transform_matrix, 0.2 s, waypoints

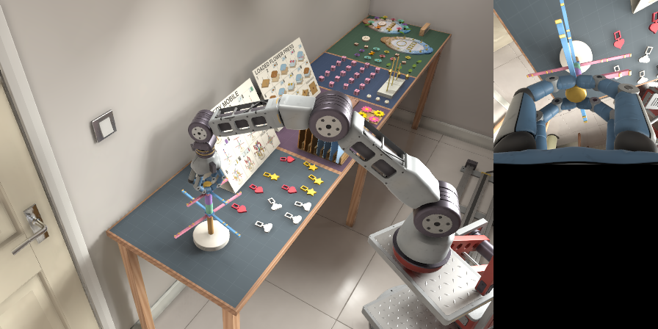R 792 -466 1031, 0 -1 -100, -99 -13 0, 0, tips 19 -7 129, 18 8 129, -18 6 129, -18 -6 130. Base. Camera 1164 559 2047, -34 -68 -64, -89 45 0
matrix: 0.128 -0.992 0.003 0.792 -0.992 -0.128 -0.006 -0.466 0.007 -0.002 -1.000 1.031; gripper: 0.000; thumb: 0.019 -0.007 0.129; index: 0.018 0.008 0.129; middle: -0.018 0.006 0.129; ring: -0.018 -0.006 0.130
base: 0.000 0.000 0.000

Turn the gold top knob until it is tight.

matrix: -0.320 -0.948 0.000 0.791 -0.948 0.320 -0.008 -0.466 0.008 -0.003 -1.000 1.024; thumb: 0.018 -0.002 0.127; index: 0.018 -0.001 0.124; middle: -0.018 -0.004 0.125; ring: -0.018 0.004 0.125
